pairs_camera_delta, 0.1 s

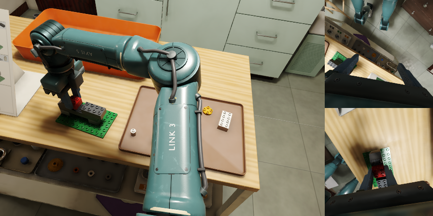R -259 -23 663, -7 63 78, 33 -72 61, 30. L -393 56 400, -7 63 77, -98 11 -17, 110. Base. Camera 589, 7 -63 -78

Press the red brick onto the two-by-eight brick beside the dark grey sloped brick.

R: position x=-2 y=+2 z=+2 rotation rx=+0.1 ry=-0.1 rz=+0.0 grip=-30 | L: position x=+0 y=+0 z=+0 | base forward=+0 left=+0 turn_left=+0.0
